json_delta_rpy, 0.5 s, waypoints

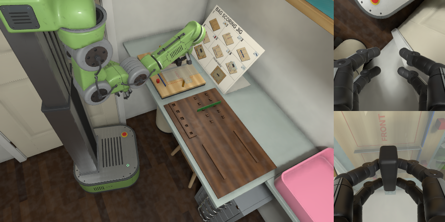R 462 105 1018, -10 42 -90, -98 -22 1, 18, tips 18 -17 146, 18 17 146, -18 17 146, -18 -17 146. L 169 241 600, -2 13 -99, -84 53 9, 29, tips 18 23 147, 18 -22 147, -18 -22 147, -18 23 147. Base. Camera 166 -769 1817, 18 55 -81, 98 -20 8

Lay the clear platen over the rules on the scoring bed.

{"right": {"position": {"x": -11.0, "y": 37.5, "z": -24.7}, "rotation": {"roll": 0.2, "pitch": -0.4, "yaw": 2.0}, "grip": 0.02, "thumb": {"thumb_x": 0.0, "thumb_y": 22.6, "thumb_z": -10.7}, "index": {"index_x": 0.0, "index_y": -31.8, "index_z": -16.7}, "middle": {"middle_x": 0.0, "middle_y": -31.9, "middle_z": -16.5}, "ring": {"ring_x": 0.0, "ring_y": 31.6, "ring_z": -16.5}}, "left": {"position": {"x": -0.3, "y": 0.0, "z": 0.0}, "rotation": {"roll": 0.0, "pitch": -0.1, "yaw": 0.0}, "thumb": {"thumb_x": 0.0, "thumb_y": -0.4, "thumb_z": -0.2}, "index": {"index_x": 0.0, "index_y": -0.3, "index_z": -0.1}, "middle": {"middle_x": 0.0, "middle_y": -0.3, "middle_z": -0.1}, "ring": {"ring_x": 0.0, "ring_y": -0.4, "ring_z": -0.4}}}
